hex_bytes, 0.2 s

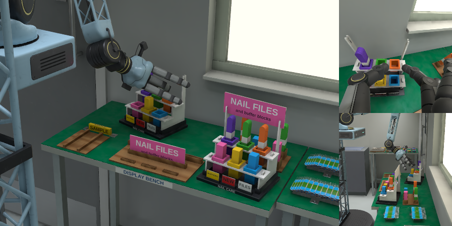R -19 654 1694, 62 58 53, 69 -7 -72, 33, tips 0 -30 176, 30 121 160, 0 27 178, -30 115 165. Camera 1605, 1 41 91, 100 -2 0

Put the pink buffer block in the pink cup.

8779AE87E8046557A9C71800800800800800800800800800800800800
